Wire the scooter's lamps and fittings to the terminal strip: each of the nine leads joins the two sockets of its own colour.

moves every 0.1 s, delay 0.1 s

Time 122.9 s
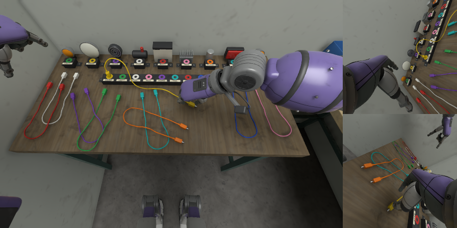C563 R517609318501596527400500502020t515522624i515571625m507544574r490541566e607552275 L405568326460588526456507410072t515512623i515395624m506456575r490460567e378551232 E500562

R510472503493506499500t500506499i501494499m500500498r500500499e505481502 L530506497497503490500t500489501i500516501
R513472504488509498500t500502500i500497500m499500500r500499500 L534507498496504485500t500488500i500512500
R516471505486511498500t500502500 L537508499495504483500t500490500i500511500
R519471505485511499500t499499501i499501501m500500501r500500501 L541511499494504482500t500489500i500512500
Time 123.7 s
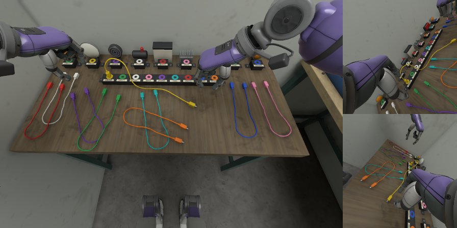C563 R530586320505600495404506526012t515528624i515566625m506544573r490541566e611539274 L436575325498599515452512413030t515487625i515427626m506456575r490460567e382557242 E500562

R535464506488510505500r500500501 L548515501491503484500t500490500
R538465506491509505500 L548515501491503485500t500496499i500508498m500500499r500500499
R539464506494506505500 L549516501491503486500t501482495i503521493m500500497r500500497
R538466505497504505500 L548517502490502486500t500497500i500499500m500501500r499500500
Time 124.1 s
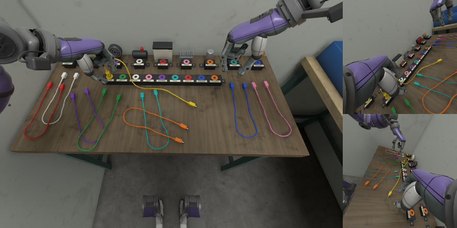C563 R545571321497598478408506539014t515526624i515567625m506544574r490541566e616534269 L457581324522598501451512414017t515476624i515434625m506456574r490460566e391569251 E500562

R532471504499502504500e507489489 L548518502490501487500t501490498i501505499m500500499r500500499
R523478503501500503500 L547519502491501488500t499506502i498488503m500500502r500500501
R512487501 L547521502491501488500r500500501
L547523502490500488500m500500501
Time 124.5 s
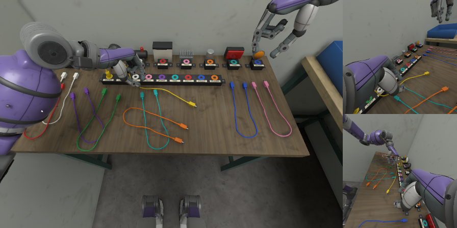C563 R558558323489597476409500542014t515526624i515567625m506544574r490541566e619530264 L479589324540591487451509413004t516468623i516440624m506457573r490460565e404580259 E500562

L546525502490499490500
L544527502490499491500
L542531501491499491500
L537534501493499493500
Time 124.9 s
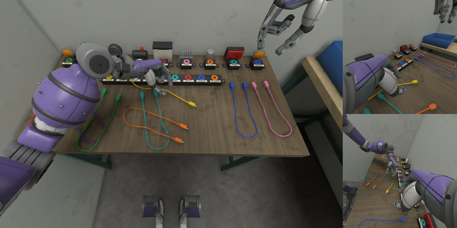C563 R559557323489597477409500542014t515526624i515567625m506544574r490541566e619529263 L499599325553580473452503412014t515474624i515433625m506457574r490460566e418588262 E500562

L527532500496499496500
L516527499
L507517499
hold
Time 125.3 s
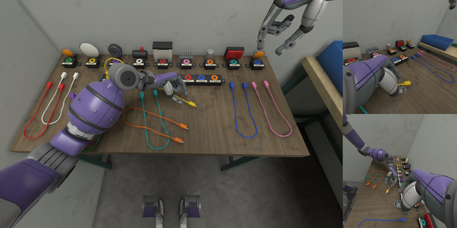C563 R559557323489597477409500542014t515526624i515567625m506544574r490541566e619529263 L512612325559574468453500412014t515474624i515433625m506457574r490460566e428594261 E500562

L500500500
hold
hold
L506503500
L511507501500499500500
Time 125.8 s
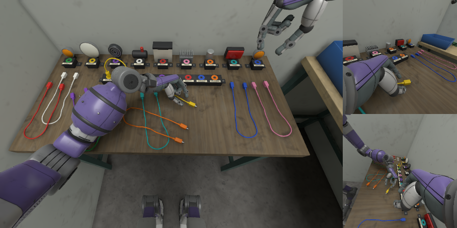C563 R559557323489597477409500542014t515526624i515567625m506544574r490541566e619529263 L512613325559575469453500412014t515474624i515433625m506457574r490460566e428594260 E500562

L513510501
L512511501t500498500i500502500
L509511500t500496500
L505510500t501490498i501508498m500500498r500500498
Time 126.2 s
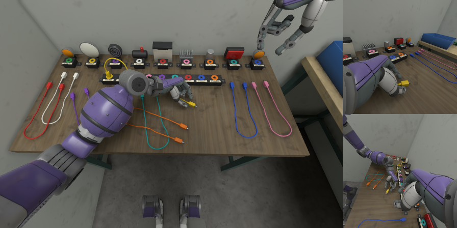C563 R559557323489597477409500542014t515526624i515567625m506544574r490541566e619529263 L517617325559574469454500411014t515473624i515433625m506457574r490460566e432595260 E500562

Lt500499500i500501500m500499500r500501500
Lt501494499i501506499m500500499r500500499
Lt501489497i502511497m500500497r500500497
hold
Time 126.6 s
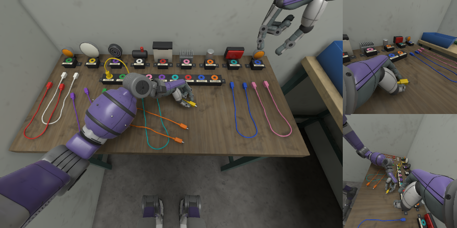C563 R559557323489597477409500542014t515526624i515567625m506544574r490541566e619529263 L518620325559574469454500411006t515468624i516437625m506456573r490460565e433596260 E500562

Lt501484495i502515495m500500497r500500497
Lm500500497r500500497
Lt501484494m500500497
Lt501484494i502516494m500500497r500499497
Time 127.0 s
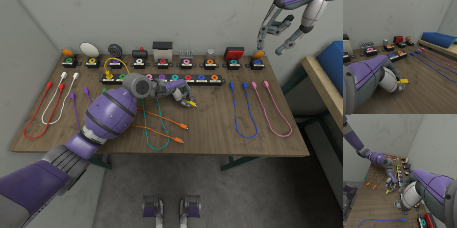C563 R559557323489597477409500542014t515526624i515567625m506544574r490541566e619529263 L518620325559575469454500411001t516464623i516441624m507456569r490460561e433596260 E500562

Lm500500497r500499497
Lm500500497
hold
Lt502484494m500499498r500499498
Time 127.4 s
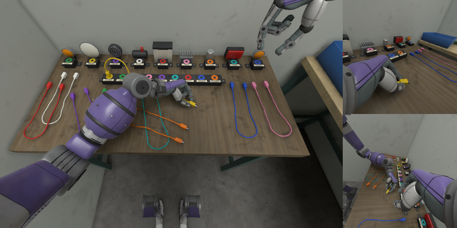C563 R559557323489597477409500542014t515526624i515567625m506544574r490541566e619529263 L518620325559574469454500411001t515464623i516441624m507456565r490459558e433596260 E500562

L498493499
L493480499
L484469500502501502500
L474462500505505505500
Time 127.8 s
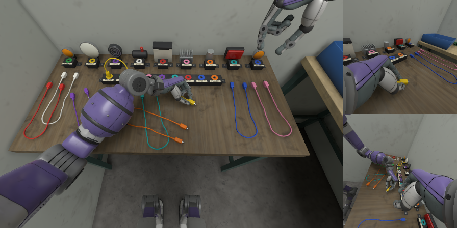C563 R559557323489597477409500542014t515526624i515567625m506544574r490541566e619529263 L516614325559575470454500411001t515464623i516441624m507455564r490458556e432595260 E500562

L466462502507507508500
L459464505509509510500
L458469507510510511500
L458472509511510511500
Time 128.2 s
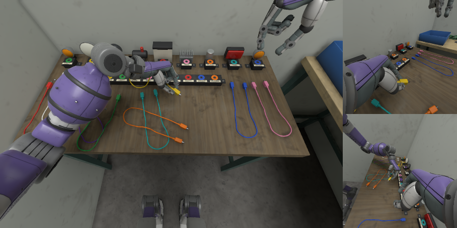C563 R559557323489597477409500542014t515526624i515567625m506544574r490541566e619529263 L500599326546585474444504417001t515464623i516441624m507455564r490458556e421588265 E500562

L459475510512509511500
L459477511512509511500
L461480512512510511500
L462484512512510511500
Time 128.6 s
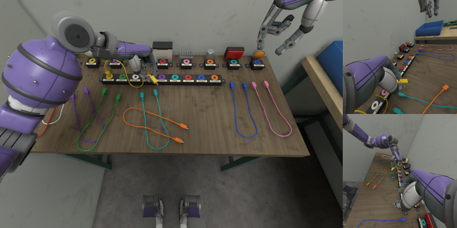C563 R559557323489597477409500542014t515526624i515567625m506544574r490541566e619529263 L482589331528595485433508427001t515464623i516441624m507455564r490458556e410578269 E500562

L463486513513510510500
L465488513513509510500
L465489514514509510500
L466491515514510509500
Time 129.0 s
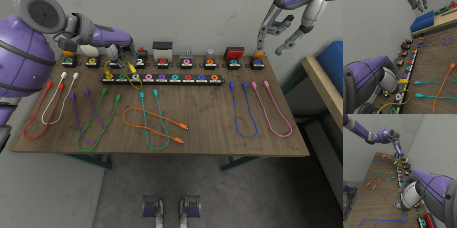C563 R559557323489597477409500542014t515526624i515567625m506544574r490541566e619529263 L466583337512599501422510439001t515464623i516441624m507455564r490458556e403570269 E500562

L467494515514510508500
L468496515514510508500
L468498515514509508500
L470499515514509508500
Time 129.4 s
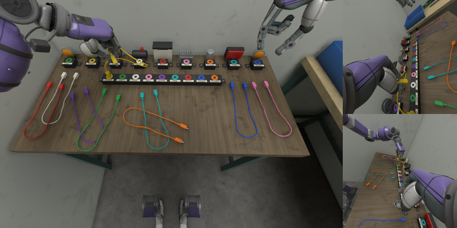C563 R559557323489597477409500542014t515526624i515567625m506544574r490541566e619529263 L451581344502598520412511453001t515464623i516441624m507455564r490458556e397565267 E500562

L470501516515510508500
L470504517515510507500
L471507518515510507500
L470509519515510507500
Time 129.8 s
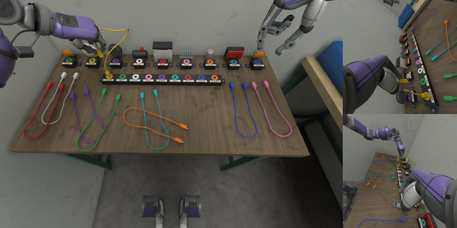C563 R559557323489597477409500542014t515526624i515567625m506544574r490541566e619529263 L438581352496591541406510469001t515464623i516441624m507455564r490458556e394564263 E500562

L470512520515511507500
L470515522515511506500
L470519525515511506500
L469523528514511506500
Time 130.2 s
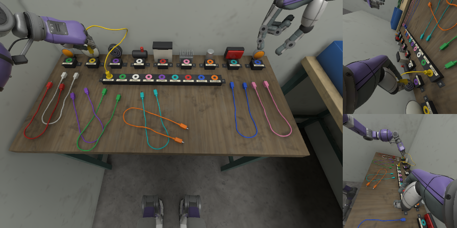C563 R559557323489597477409500542014t515526624i515567625m506544574r490541566e619529263 L425586362496580560401506486001t515464623i516441624m507455564r490458556e394565262 E500562

L469527531513510505500
L471532532511508504500
L477533526507505503500
L487529517503502502500
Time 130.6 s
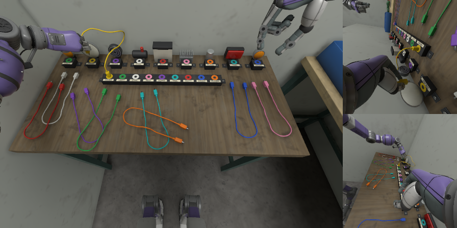C563 R559557323489597477409500542014t515526624i515567625m506544574r490541566e619529263 L413598375501568573400502500001t515464623i516441624m507455564r490458556e401567270 E500562

R500500500 L494521509
L498510503
hold
hold
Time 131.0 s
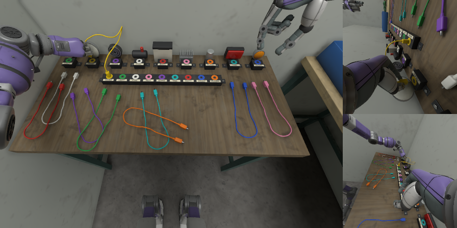C563 R559557323489597477409500542014t515526624i515567625m506544574r490541566e619529263 L410605378501567574400501501001t515464623i516441624m507455564r490458556e406566276 E500562

hold
hold
hold
hold
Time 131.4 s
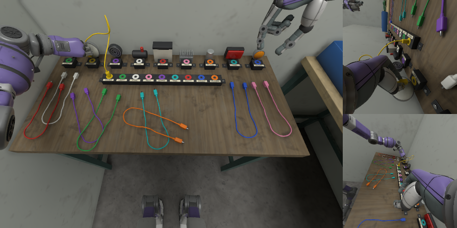C563 R559557323489597477409500542014t515526624i515567625m506544574r490541566e619529263 L410605378501567574400500501001t515464623i516441624m507455564r490458556e406567276 E500562

hold
hold
hold
hold
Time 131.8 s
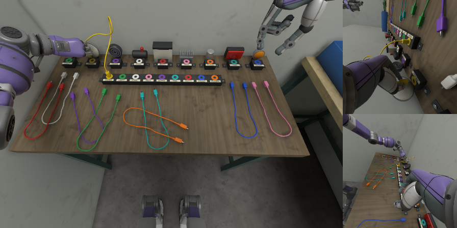C563 R559557323489597477409500542014t515526624i515567625m506544574r490541566e619529263 L410605378501567574400500501001t515464623i516441624m507455564r490458556e406567276 E500562

hold
hold
L499502500498500499500
L498504500496500497500
L498505501495500496500
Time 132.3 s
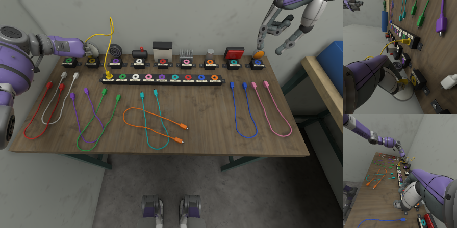C563 R559557323489597477409500542014t515526624i515567625m506544574r490541566e619529263 L410606378501568574400501501001t515464623i516441624m507455564r490458556e406566277 E500562

L498505501495500496500
L499504501
L500504500499500499500
L499505500498500498500
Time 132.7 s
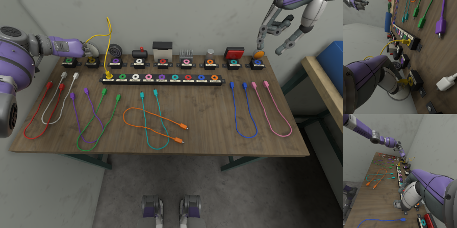C563 R559557323489597477409500542014t515526624i515567625m506544574r490541566e619529263 L409608378505572569400506501001t515464623i516441624m507455564r490458556e408563281 E500562

L498505500497500496500
hold
L500503500499500499500
hold
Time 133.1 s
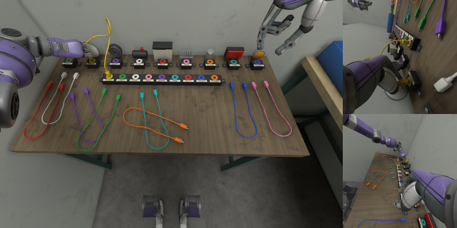C563 R559557323489597477409500542014t515526624i515567625m506544574r490541566e619529263 L409609378508573568401510501001t515464623i516440624m507455564r490458556e410559285 E500562

hold
hold
L500504500t504475489i505525489r500499500
L500506500t505471486i506529486m500500499
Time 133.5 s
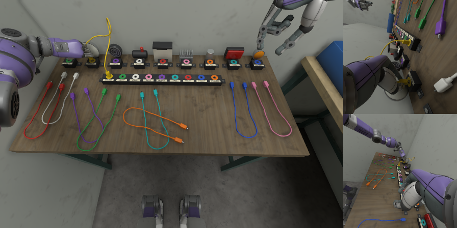C563 R559557323489597477409500542014t515526624i515567625m506544574r490541566e619529263 L409609378508573567401510501001t514464623i516440624m507455564r490458556e411559285 E500562

L499507500t505470486i506530485
L499508500
L498509499e506490508
L498510499e507487510
